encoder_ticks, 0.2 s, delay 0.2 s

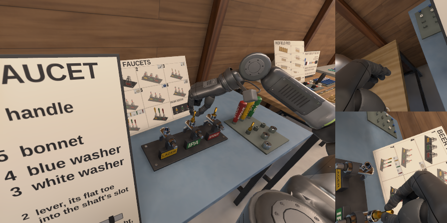R joints 93 110 -59 119 113 -71 -28, 339 -443 158, 16 -11 -98, 80 60 6, 0, tips 15 37 125, 16 54 126, 6 45 64, -10 42 58, -22 41 52. L joints 113 69 -50 132 97 -109 61, 340 268 237, 0 0 -100, -100 0 0, 96, tips 15 12 123, 21 -106 124, 4 -106 125, -13 -107 122, -28 -104 102. Torso joints 197. Base. Head -45 29. Camera 128 -65 439, 55 -61 -57, -69 -71 10
3105,3297,1377,3401,3335,1245,1732,0,15,37,125,16,54,126,6,45,64,-10,42,58,-22,41,52,3331,2834,1483,3547,3152,802,2746,96,15,12,123,21,-106,124,4,-106,125,-13,-107,122,-28,-104,102,197,0,0,2048,1541,2377

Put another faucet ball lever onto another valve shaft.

3102,3301,1370,3403,3337,1253,1723,0,17,45,122,17,47,124,6,45,65,-10,41,58,-21,41,52,3331,2834,1483,3547,3152,802,2745,96,15,12,123,21,-106,124,4,-106,125,-13,-107,122,-28,-104,102,197,0,0,2048,1542,2376
